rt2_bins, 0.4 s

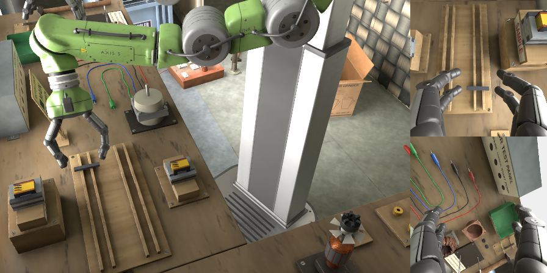R 391 -455 174, 19 -8 -98, 73 -65 20, 126, tips 18 -74 147, 18 74 147, -18 74 147, -18 -74 147. L 557 -24 70, 18 46 -87, 92 -38 -1, 65, tips 18 40 147, 18 -40 147, -18 -40 146, -18 40 146. Base. Camera 756 615 695, -48 -56 -68, -76 65 0

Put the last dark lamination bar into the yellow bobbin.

0 128 128 128 128 128 128 0 128 128 128 128 128 128 128 128 128 128 128 128 128 128 125 128 128 128 123 128 128 128 128 128 128 128 128 128 128 128 128 128 128 128
